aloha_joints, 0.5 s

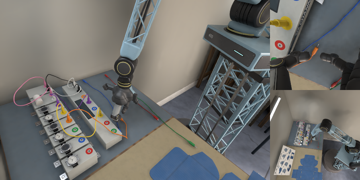R joints -15 58 -5 108 37 13 102, 658 128 28, 4 6 -100, -58 -81 -8, 27, tips 0 -26 158, 30 125 157, 0 24 160, -30 125 157. Torso joints 694. Base. Camera 756 662 612, -22 -76 -61, -97 21 9
[-0.266, 1.015, -0.096, 1.894, 0.647, 0.221, 1.779, 0.18, 0.000, -0.026, 0.158, 0.030, 0.125, 0.157, 0.000, 0.024, 0.160, -0.030, 0.125, 0.157, 0.694, 0.000, 0.000, 0.000]

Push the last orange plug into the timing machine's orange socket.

[-0.256, 1.039, -0.086, 1.880, 0.650, 0.208, 1.772, 0.17, 0.000, -0.026, 0.157, 0.030, 0.125, 0.157, 0.000, 0.024, 0.159, -0.030, 0.124, 0.157, 0.694, 0.000, 0.000, 0.000]
